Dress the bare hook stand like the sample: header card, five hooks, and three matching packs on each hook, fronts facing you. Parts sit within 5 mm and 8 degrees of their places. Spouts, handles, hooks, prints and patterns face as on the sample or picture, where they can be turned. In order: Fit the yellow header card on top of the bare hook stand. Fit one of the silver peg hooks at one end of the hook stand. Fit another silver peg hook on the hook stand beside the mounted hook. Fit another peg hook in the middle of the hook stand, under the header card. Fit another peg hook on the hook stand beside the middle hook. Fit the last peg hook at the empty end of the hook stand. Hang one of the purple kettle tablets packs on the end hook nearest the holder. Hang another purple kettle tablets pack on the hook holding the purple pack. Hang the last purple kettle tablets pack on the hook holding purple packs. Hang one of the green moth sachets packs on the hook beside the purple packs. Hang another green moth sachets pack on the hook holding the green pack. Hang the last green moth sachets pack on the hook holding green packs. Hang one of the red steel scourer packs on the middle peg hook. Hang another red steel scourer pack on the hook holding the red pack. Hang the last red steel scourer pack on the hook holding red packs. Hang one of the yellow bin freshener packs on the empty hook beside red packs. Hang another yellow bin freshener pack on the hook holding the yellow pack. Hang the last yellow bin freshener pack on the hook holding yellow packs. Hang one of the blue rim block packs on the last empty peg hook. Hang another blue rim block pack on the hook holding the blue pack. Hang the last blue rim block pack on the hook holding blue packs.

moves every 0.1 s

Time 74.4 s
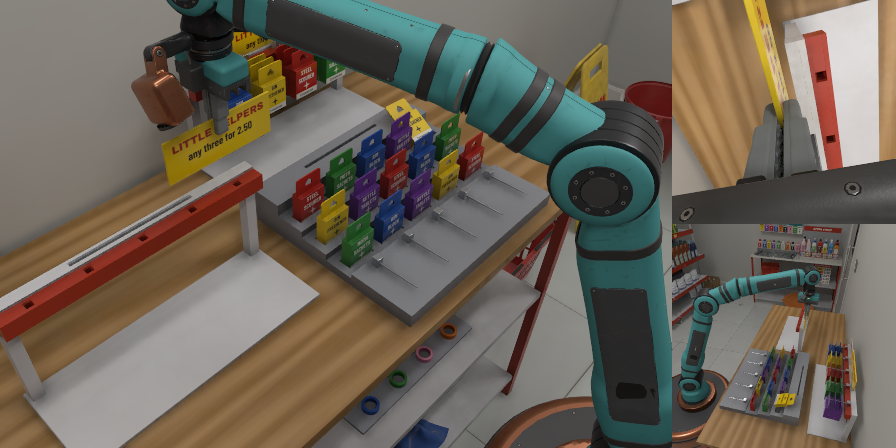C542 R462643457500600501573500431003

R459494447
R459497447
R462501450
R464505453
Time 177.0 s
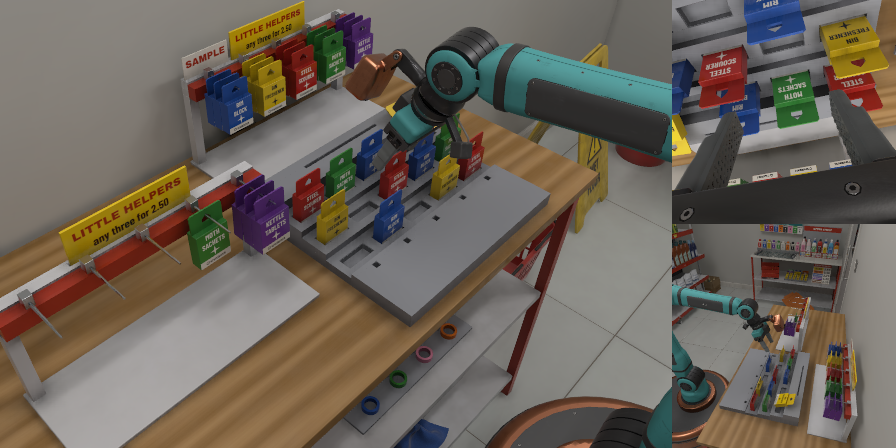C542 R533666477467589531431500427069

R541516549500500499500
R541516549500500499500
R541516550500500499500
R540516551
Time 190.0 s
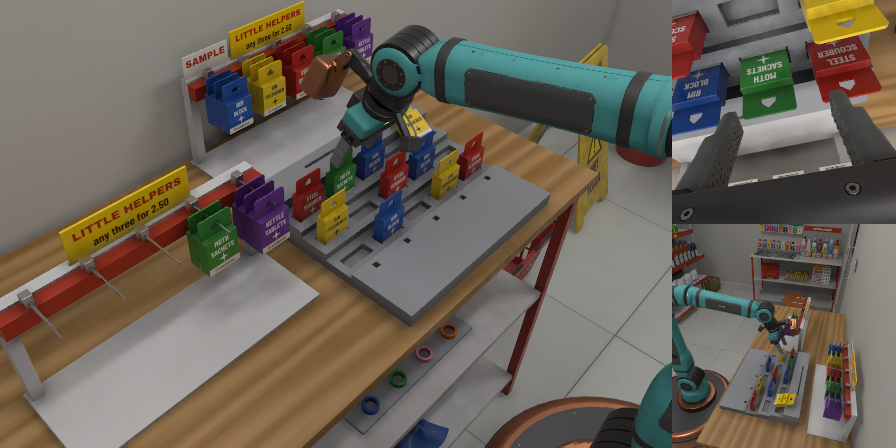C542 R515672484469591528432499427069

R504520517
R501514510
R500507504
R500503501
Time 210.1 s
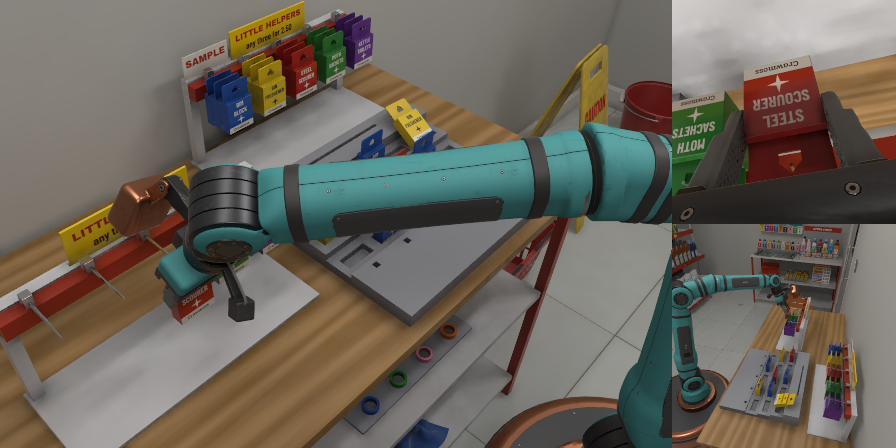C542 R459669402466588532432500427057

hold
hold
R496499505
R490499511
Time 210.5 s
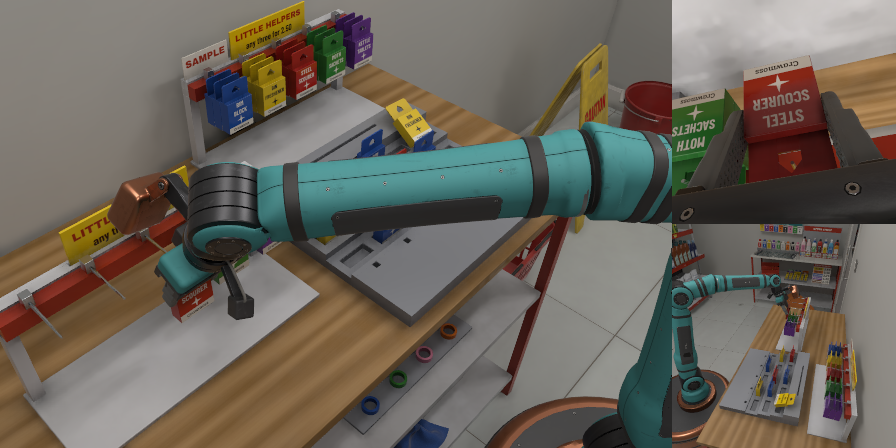C542 R458669403466588532432500427057

R483500518
R479500522
R479501523501500501500
R480502522
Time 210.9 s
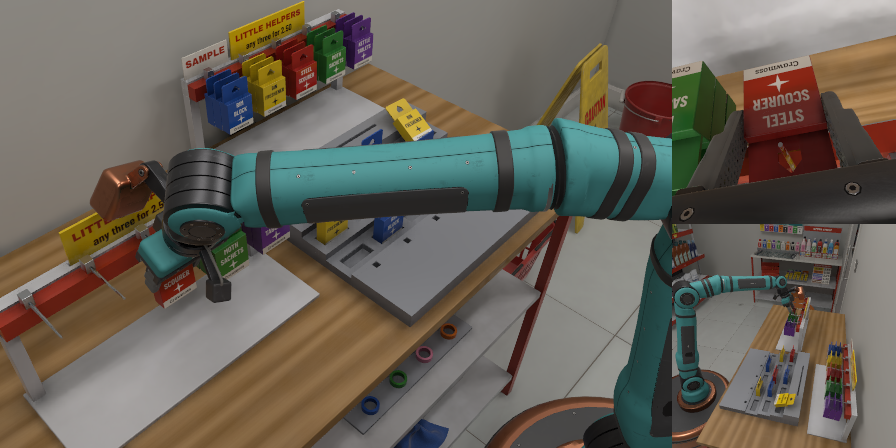C542 R450670411466588532432500427057

R485503517
R490503512500500500500
R495502507
hold
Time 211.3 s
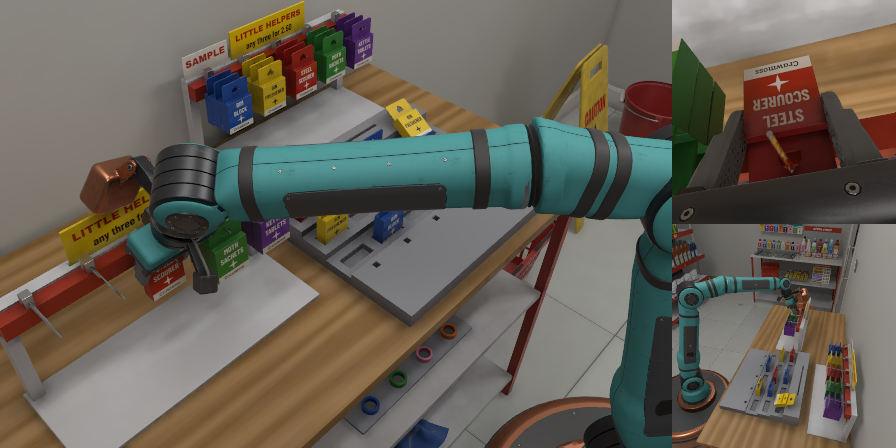C542 R447671414466588532431500427057

hold
R501498500
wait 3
R501499500500500500512
hold
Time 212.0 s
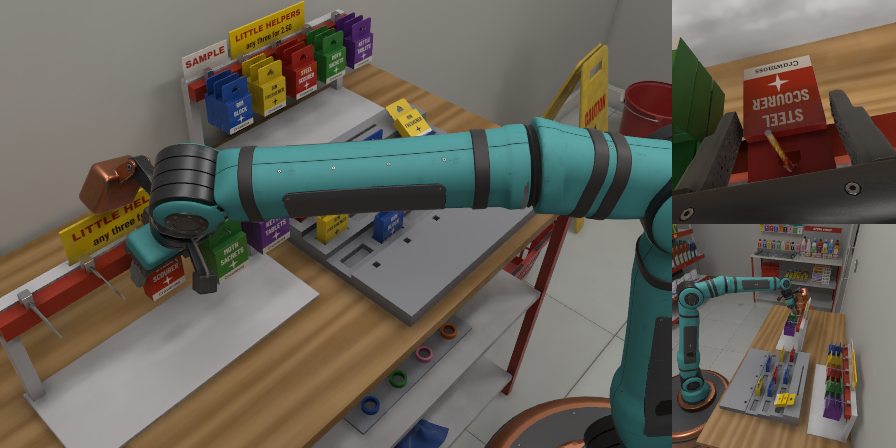C542 R446671414466588533432501427069

hold
hold
R503494499
R506487497
R511475492
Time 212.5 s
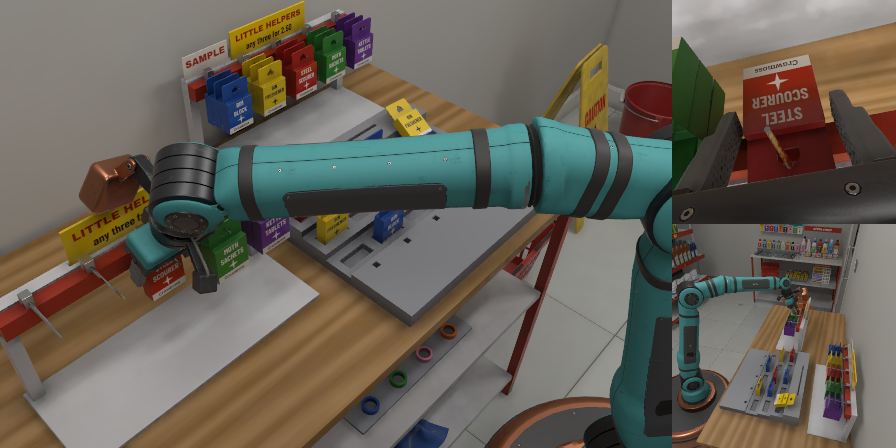C542 R447670414466588533432501427069

R516462487
R520453484
R522449483
R525454486
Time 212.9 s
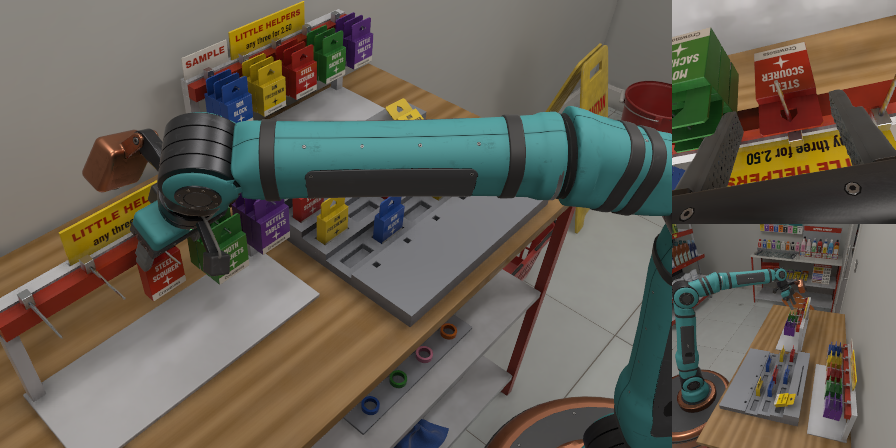C542 R453656409466588533432501427069

R528462491
R531478501
R535493511
R540506522
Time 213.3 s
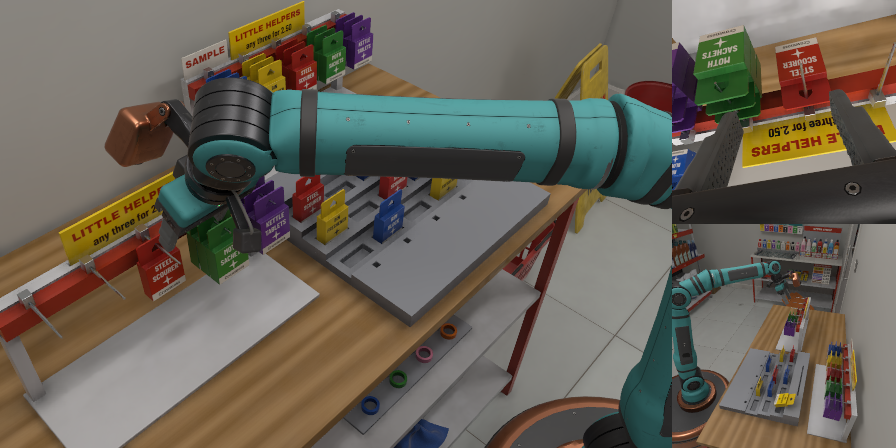C542 R463646408466588533432501427069

R546513530499500499500
R550517536
R551519540
R550519543
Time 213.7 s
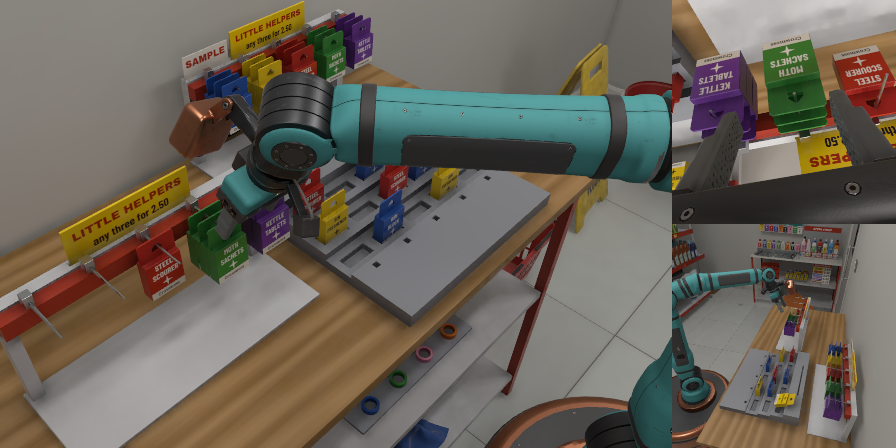C542 R479652420466589532432500427069

R549519544499501499500
R548519546
R546519547
R545519548500500499500
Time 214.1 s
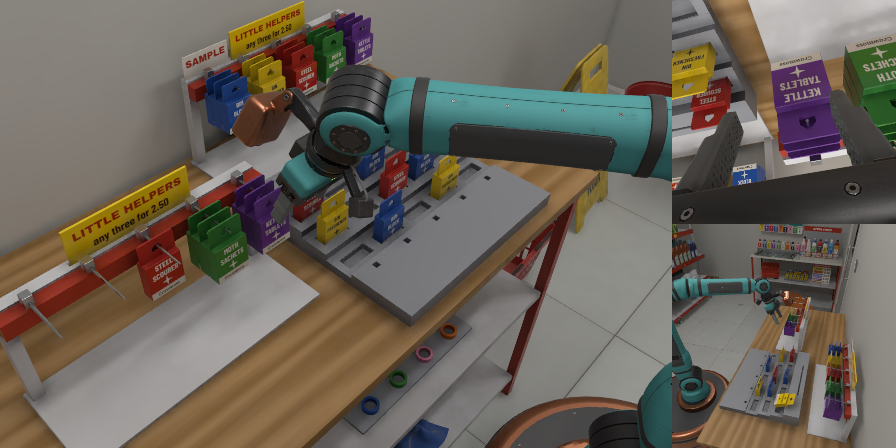C542 R496660436467589531431500427069

R545519548
R544519549500500499500
R543519549
R542519549500500499500
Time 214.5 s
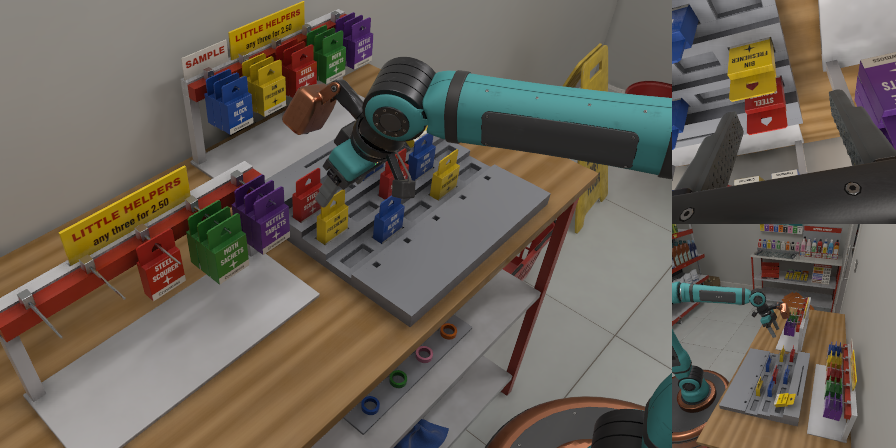C542 R511667454468590530432500427069

R542519550500501499500
R541519551500501499500
R540519551
R539518550500500499500
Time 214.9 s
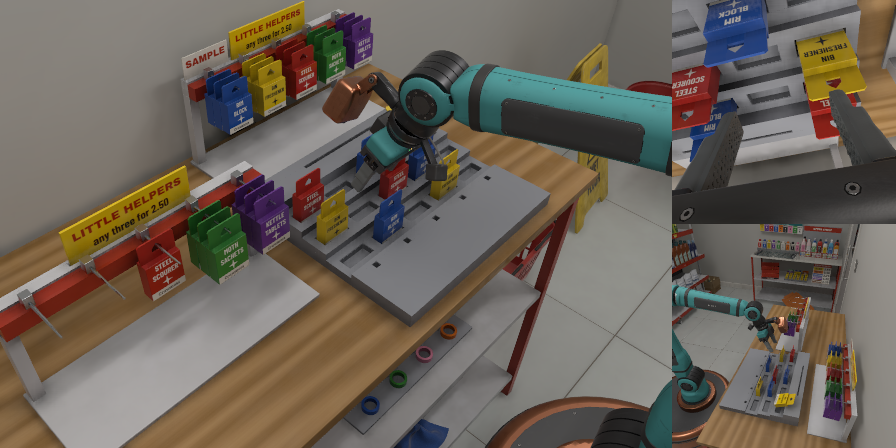C542 R525674472468590530431500427069

R537517548
R533516544500500499500
R528514537
R521510529500500499500
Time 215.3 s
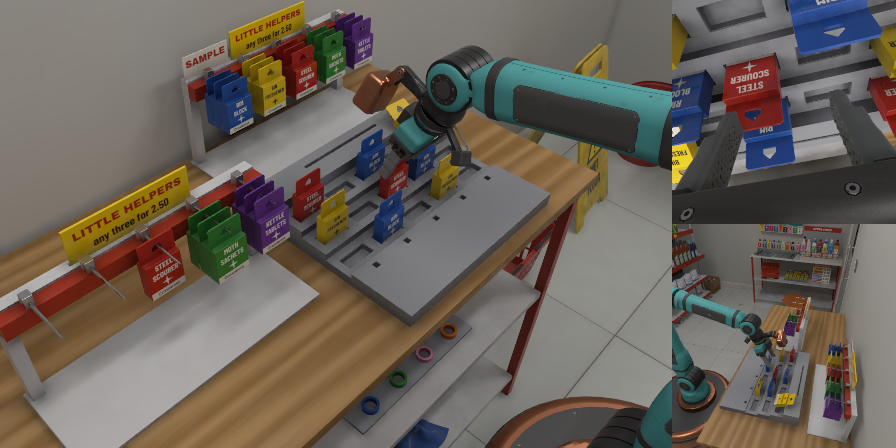C542 R537680488469591529431500427069

R515506520
R510503512
R506501506500501499500
hold
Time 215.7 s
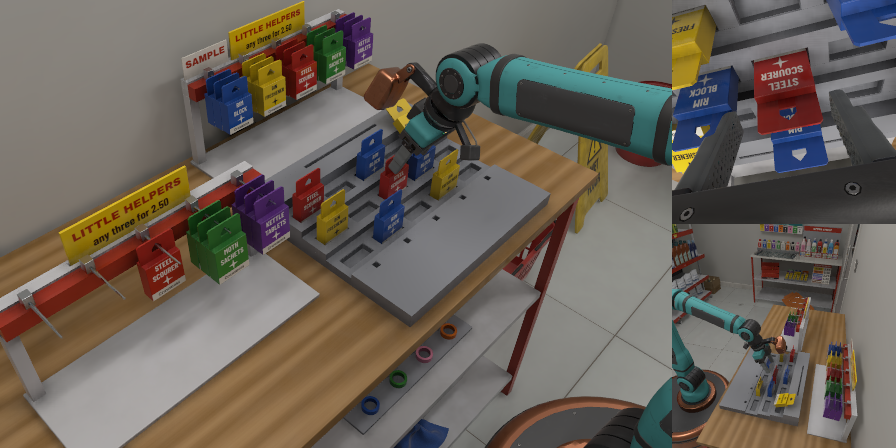C542 R541682494470591529431500427069

hold
hold
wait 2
R500499498
R499499497
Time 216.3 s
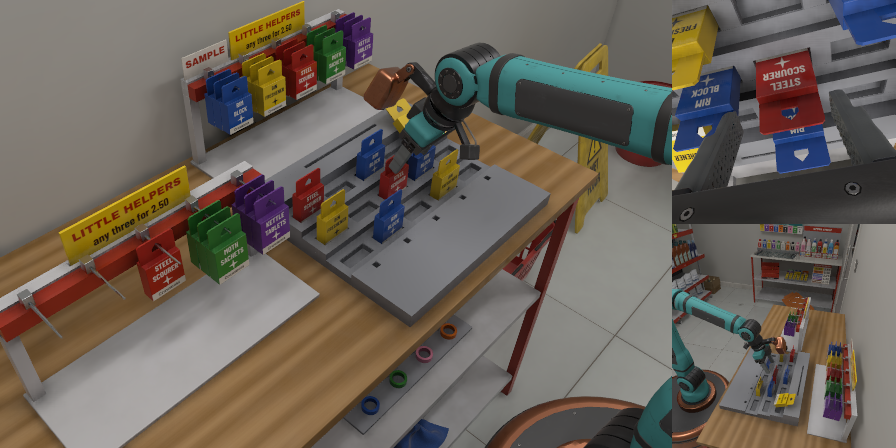C542 R541682494470591529431500428069

hold
hold
hold
R499504501
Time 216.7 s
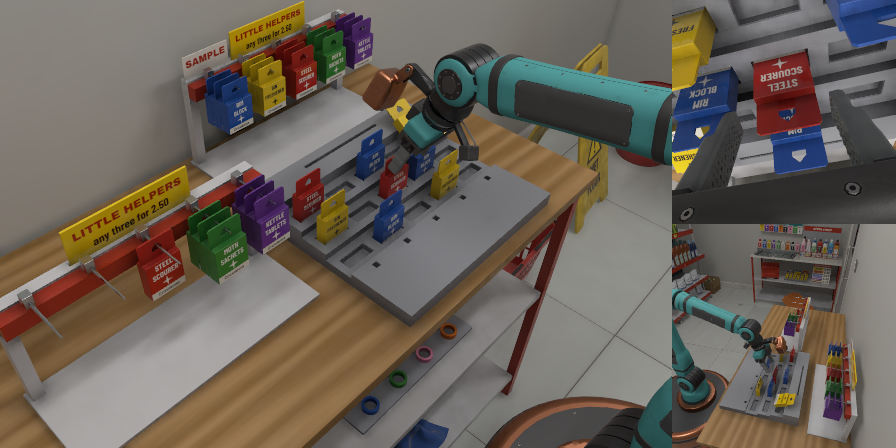C542 R540682494470591529431500428069

R497510503500499501500
R495519506
R493524507
R492525508501500501500
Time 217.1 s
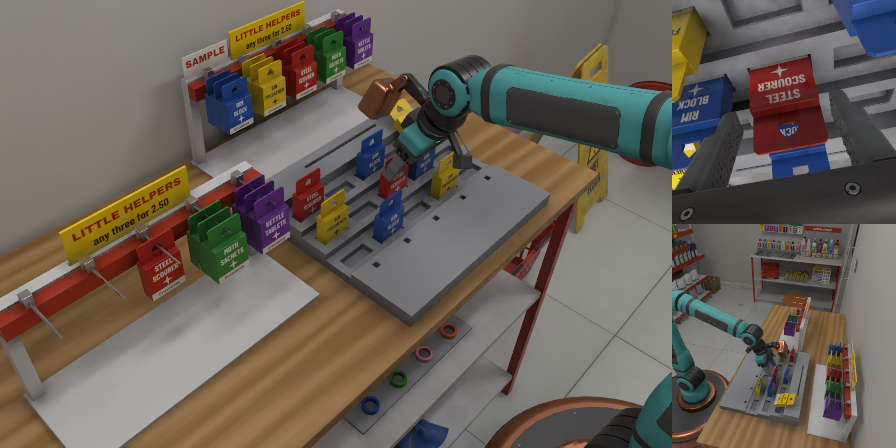C542 R538689496470591529432500427069

R493522507
R495516505
R497512503500500500500
hold
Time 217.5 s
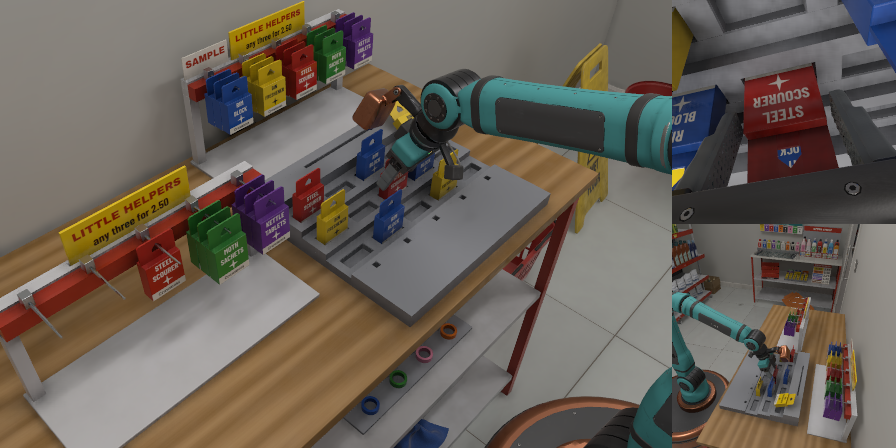C542 R536696498469591529431500427069

hold
R500499499
R500499499500500500497
hold
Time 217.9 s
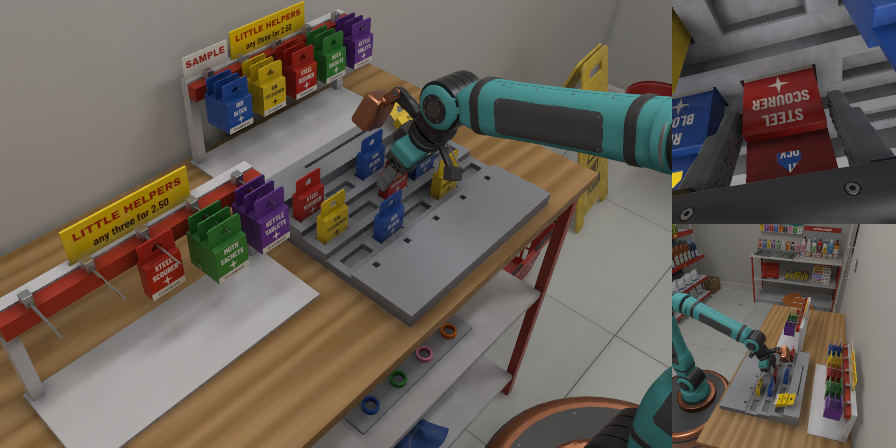C542 R536696498469591529431500427066

R501499499500500500497
hold
R501498499500500500497
hold
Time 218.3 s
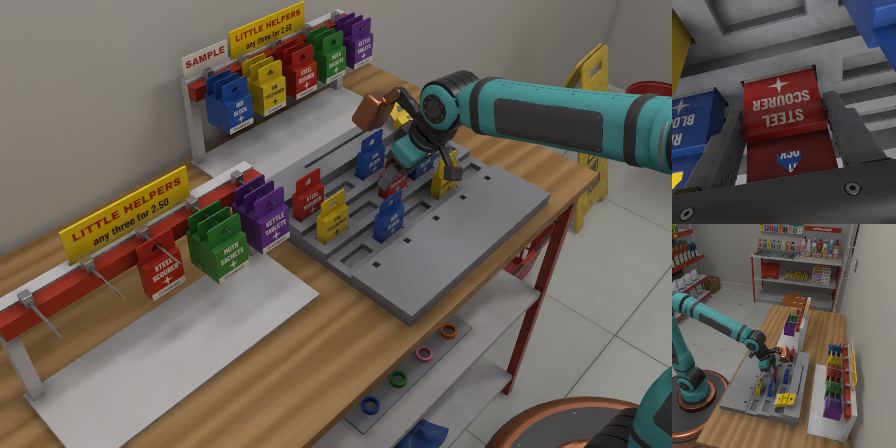C542 R536696498469591529431500427060

R500499500500500500497
hold
R500499499500500500497
hold
R501499499
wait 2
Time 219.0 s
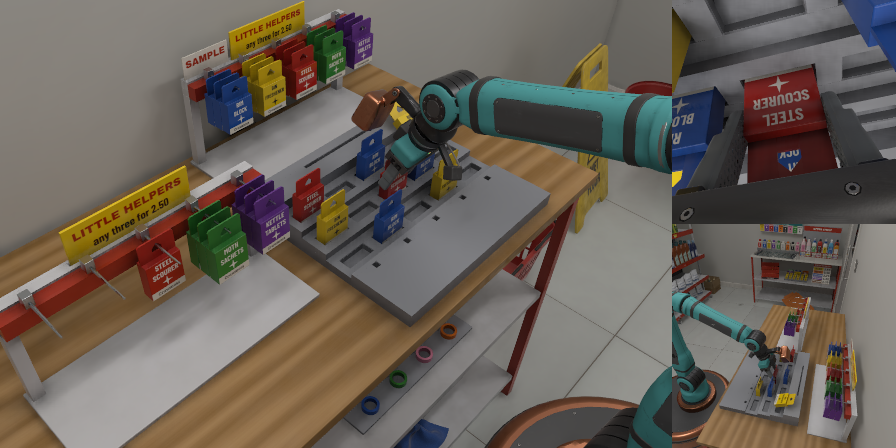C542 R536696498469591529431500427057

hold
R501491499
R500481499
R498467495
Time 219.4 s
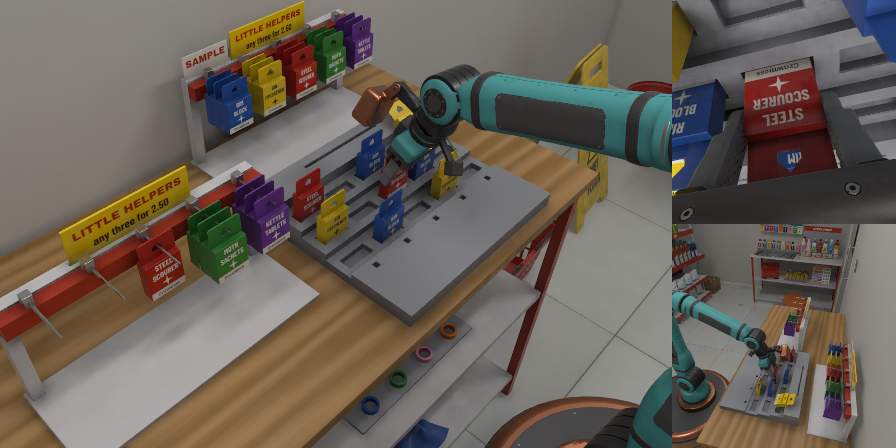C542 R536692498469591529431500427057

R494458489
R488458478
R481465467
R474478455
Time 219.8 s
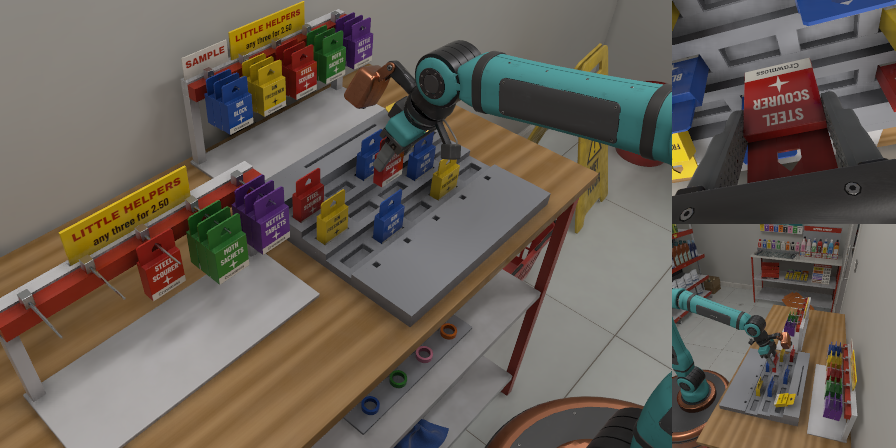C542 R531679490469591529431500427057

R469486447
R467491443
R466493442
R465494442
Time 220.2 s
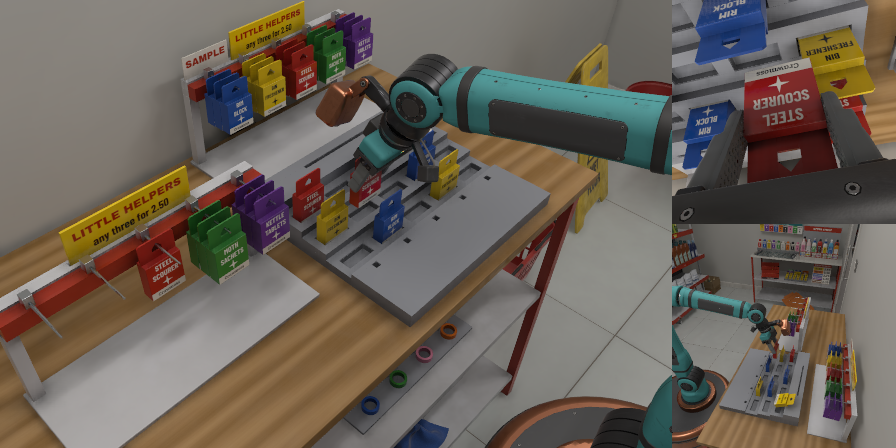C542 R520676470470591529431501427057

R465495442499500500500
R465495443
R464494443
R463494443499499500500
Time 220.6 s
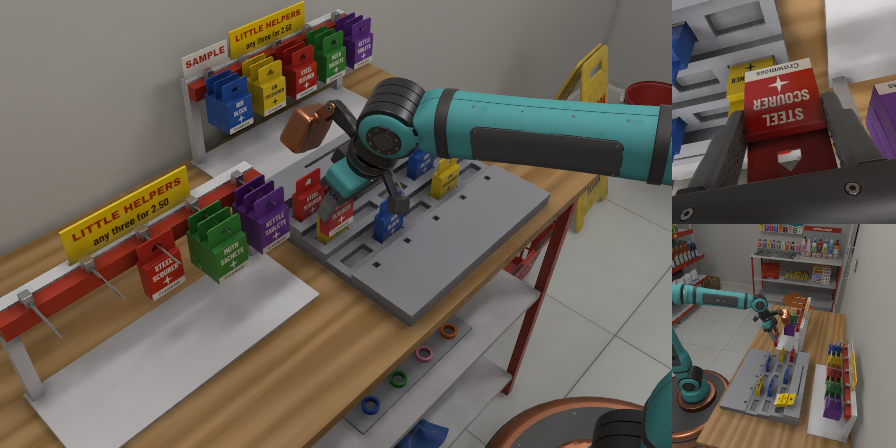C542 R507674450470591529431501428057

R462494444
R461495445
R461495445
R460494446499500500500
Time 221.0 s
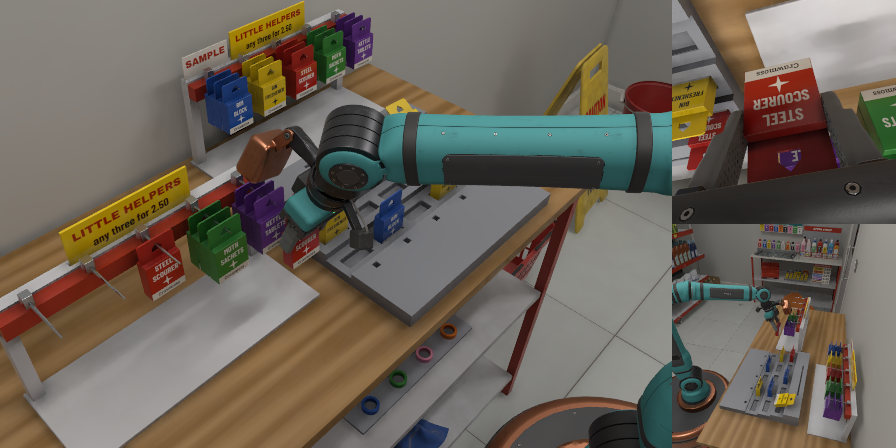C542 R494672430470591529432501427057

R458494447
R456494450
R453495453
R452495459
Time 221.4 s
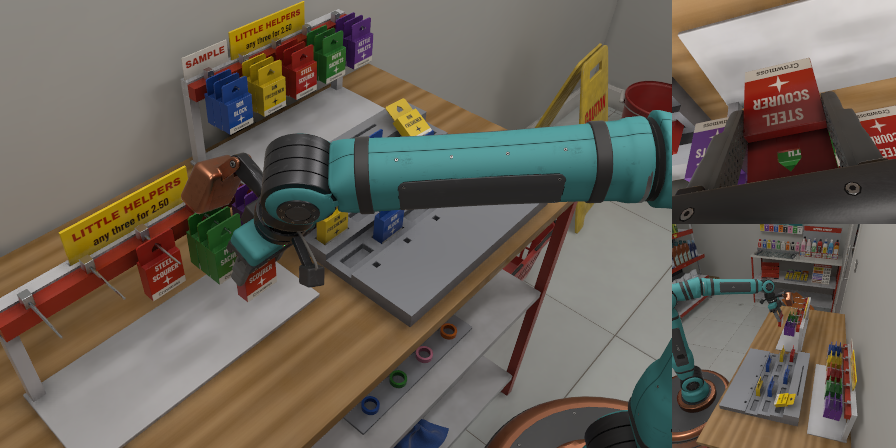C542 R478671412471591528431501427057

R452495465
R458496473499500500500
R464496480
R474497489
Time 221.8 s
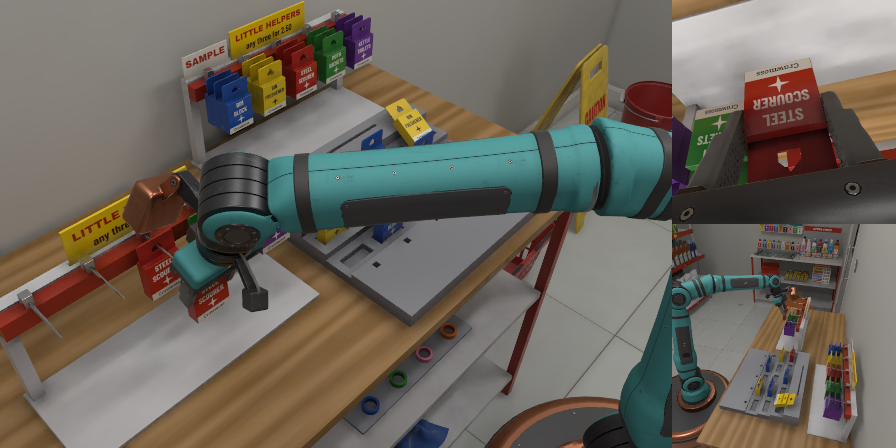C542 R463670403471592528431500427057

R482497496
R491498500
hold
hold
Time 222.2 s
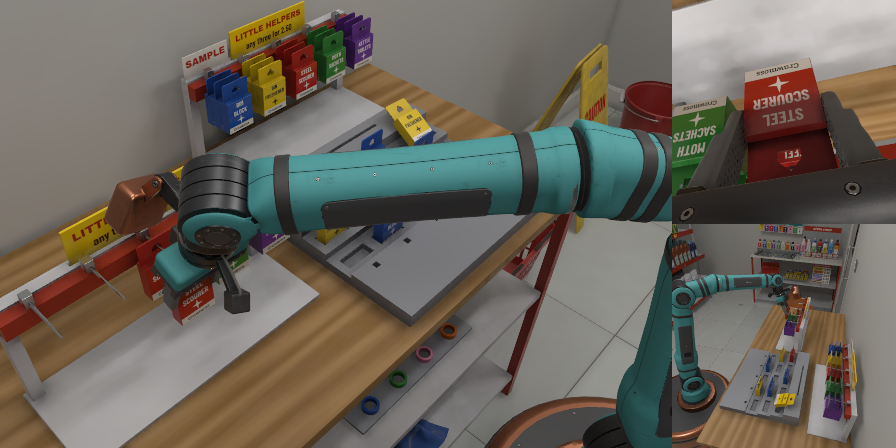C542 R459669402471592528431500427057

R501498500
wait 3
R502498501
R502498502
hold
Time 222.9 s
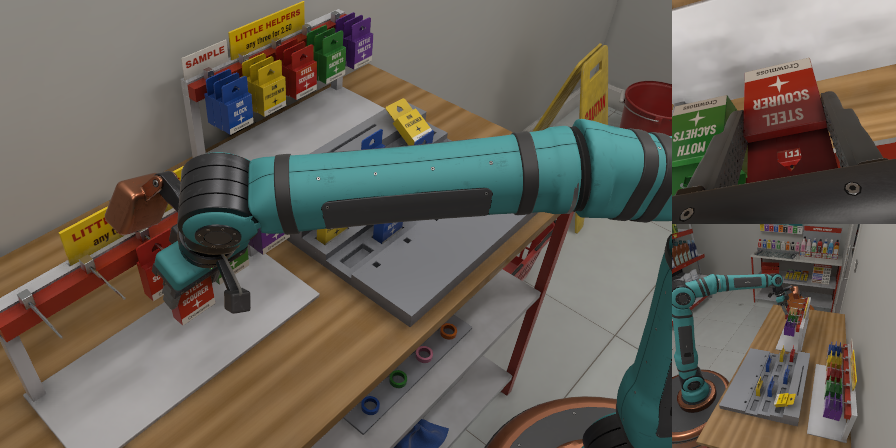C542 R459669402471592528431500427057

hold
R502498501
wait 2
R495499506
R489499512
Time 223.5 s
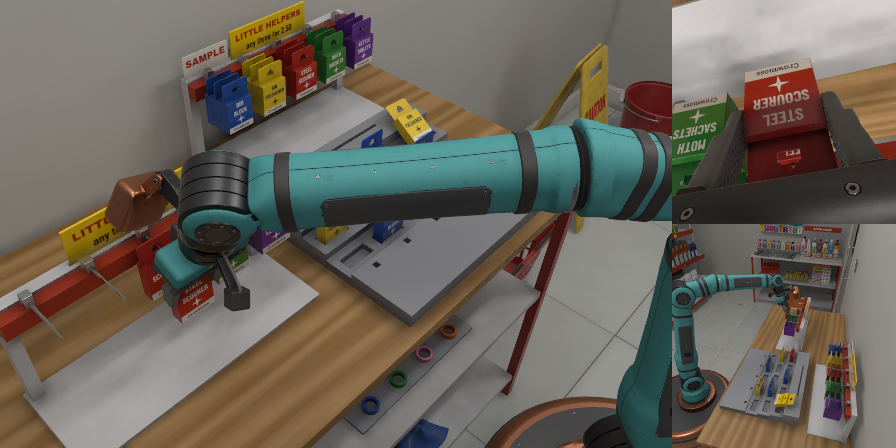C542 R458669403471592528431500427057

R482500518
R480501521
R483503519
R488503514
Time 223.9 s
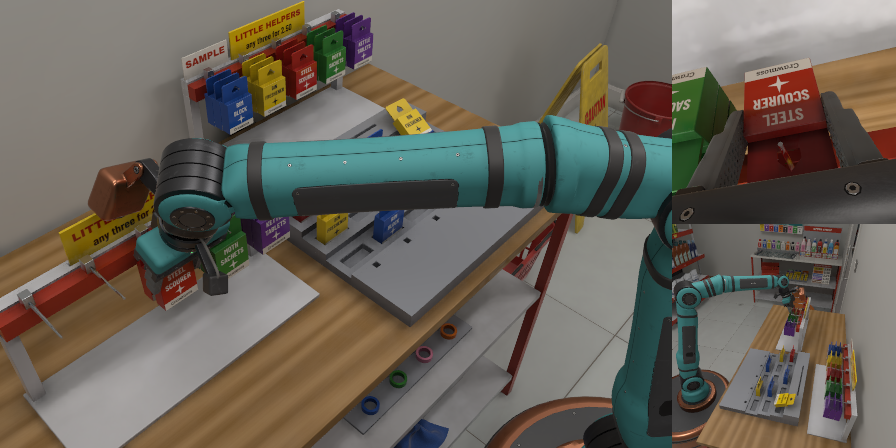C542 R451670410471592527431500427057

R494502508
hold
hold
hold
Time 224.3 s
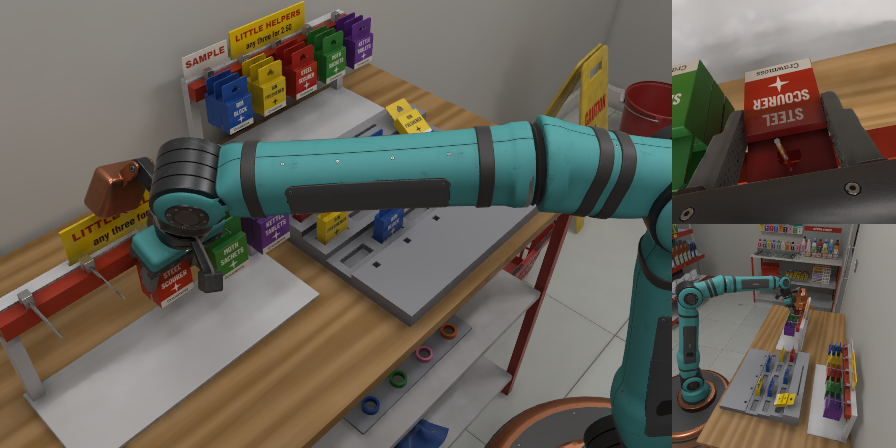C542 R450671411471592528431500427057

R502498500500499500512
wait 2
R501499501
R501498500
R503491498
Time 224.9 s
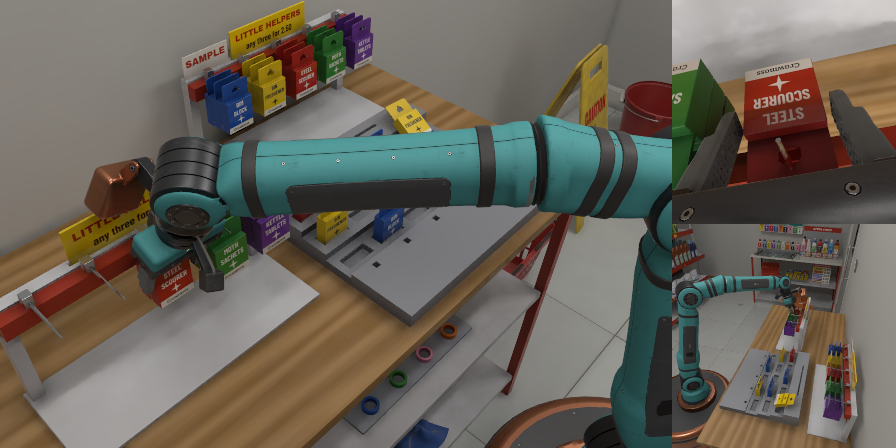C542 R450671411471592527432500427069

R507482495
R511468491
R515458488
R517455489
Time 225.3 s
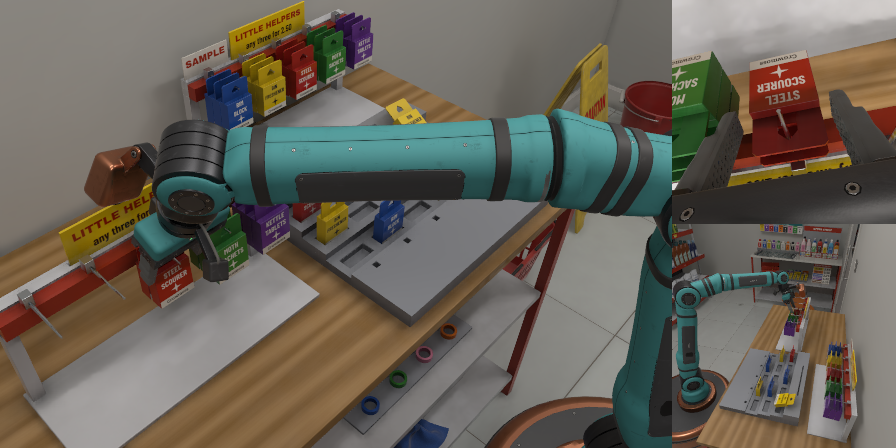C542 R453662408471592527432500427069

R519459493
R524469503
R529480513
R538488525500501501500
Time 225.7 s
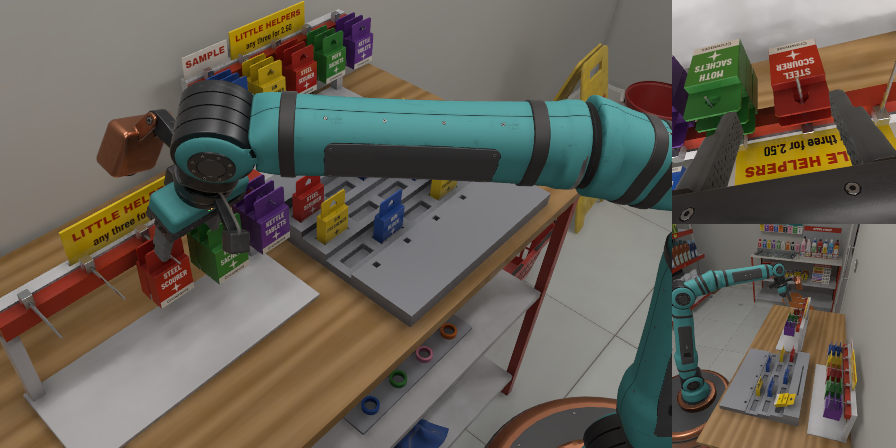C542 R461651408471592527432500427069

R546491534
R551493540
R552495543501500500500
R551498545
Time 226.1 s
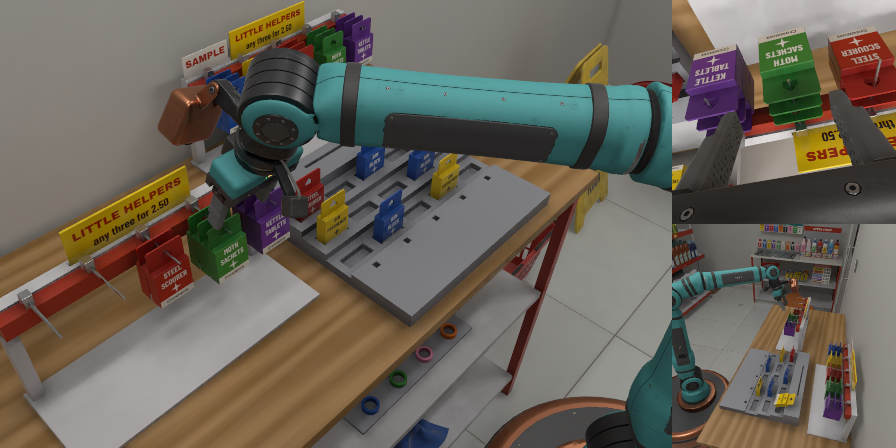C542 R477648421470591528432500427069

R550501547
R548504549
R545509550
R540516552501501500500
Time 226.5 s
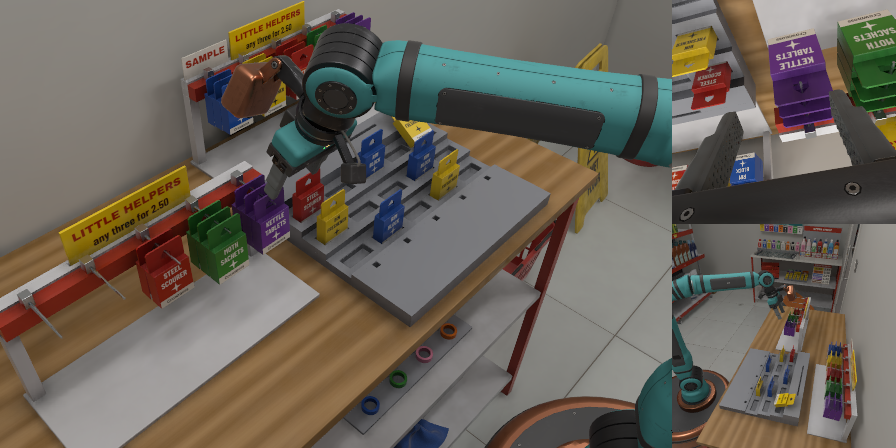C542 R494650439470591528432500427069

R533522553
R522531552
R513538551
R505542547
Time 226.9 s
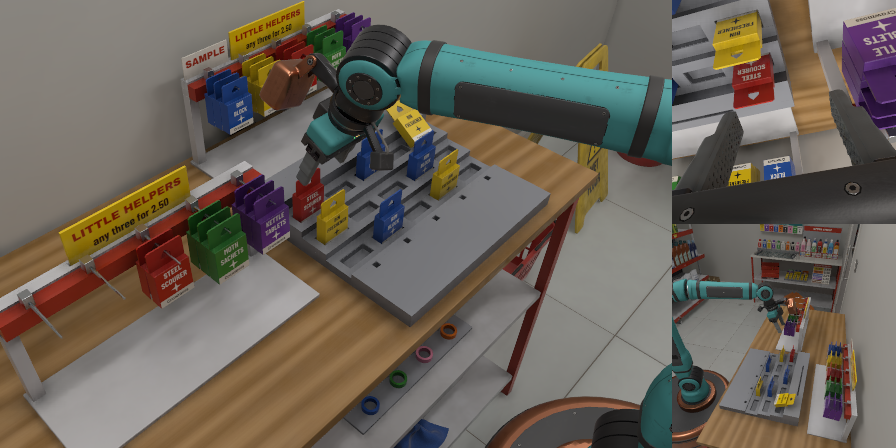C542 R502660458470591528431500427069

R502541543
R499537535
R498532527
R498523517
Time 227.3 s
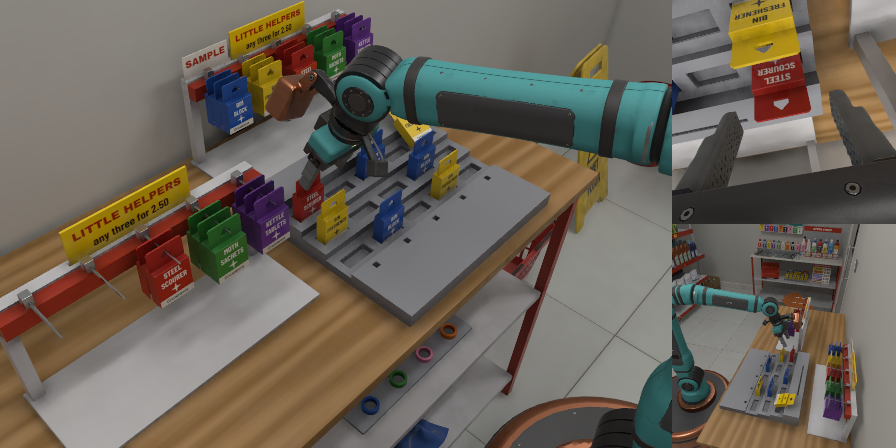C542 R502674471470591529431500427069

R498516510
R499508505
R500503502
hold
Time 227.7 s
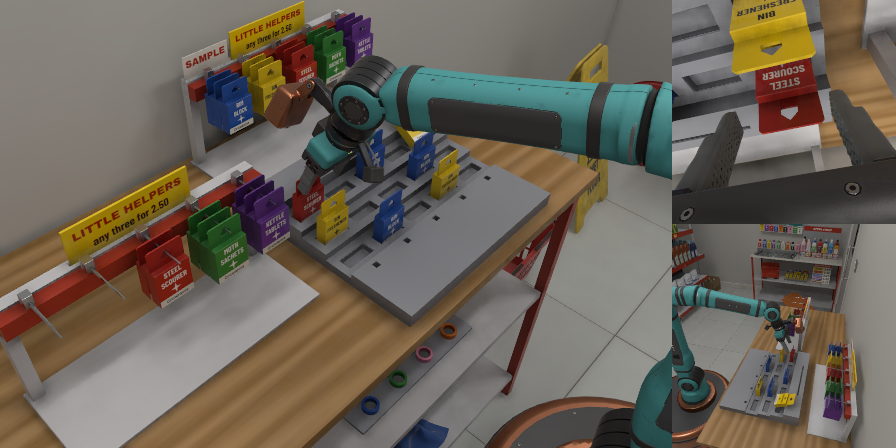C542 R501679474470591529431500427069

hold
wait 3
R500499498
hold
hold
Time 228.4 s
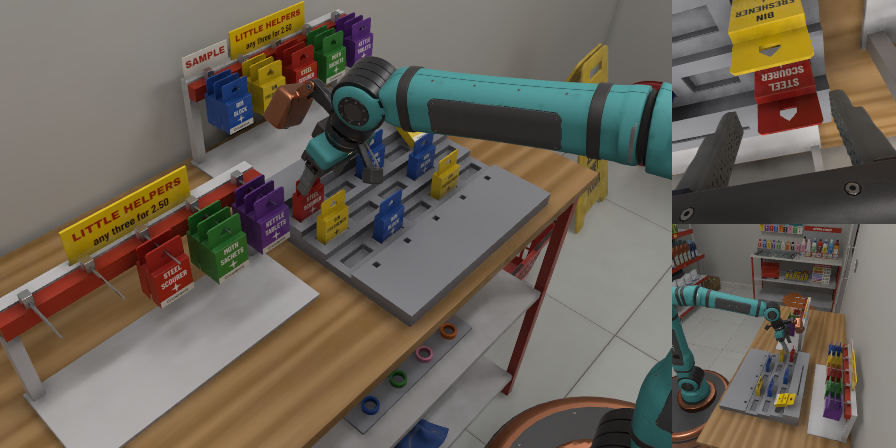C542 R501679474470591529431501428069

hold
R499504501500500501500
R497510503
R494519505
R493524507
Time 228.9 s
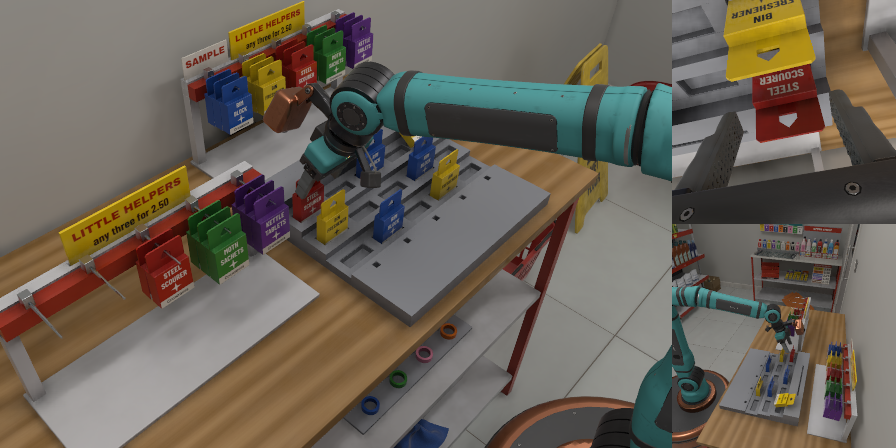C542 R500682475469591529431500428069

R492525507
R493523507
R495516505
R497511504
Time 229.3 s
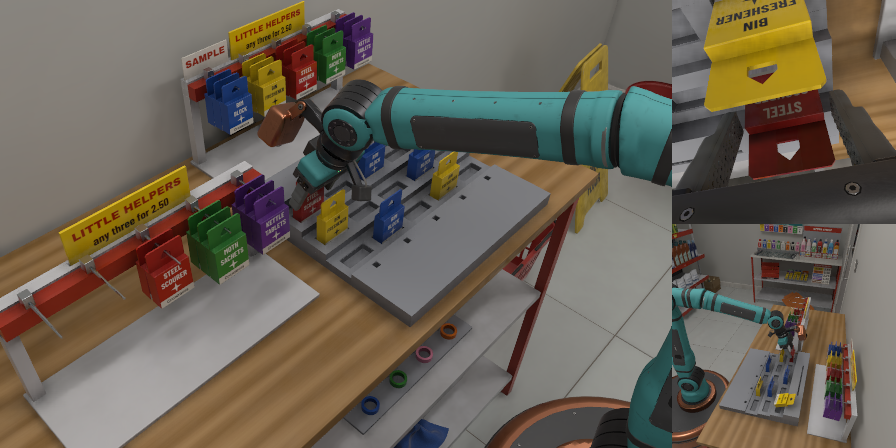C542 R497691477470591529431500428069

hold
R500502500
hold
R500499499500499501497
